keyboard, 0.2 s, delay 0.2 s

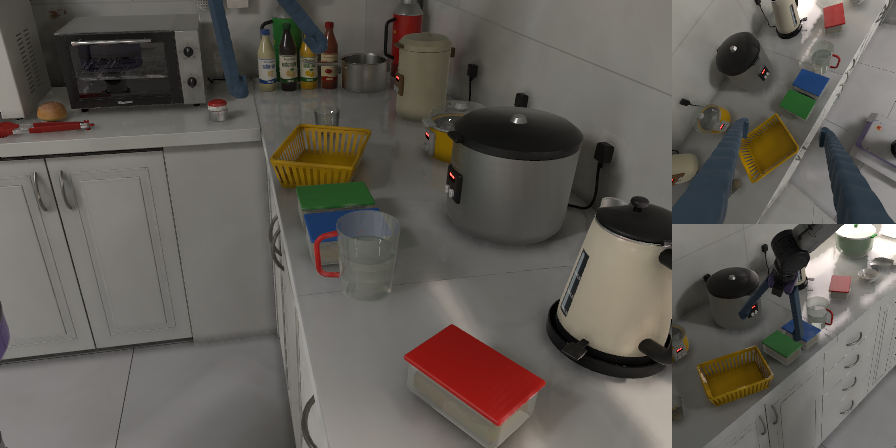R -116 294 1195, 42 90 -7, -76 31 -57, 184. Camera 595, 0 49 87, 100 0 0

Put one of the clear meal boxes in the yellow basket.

> d21 r2 s23 i5 e2 j5
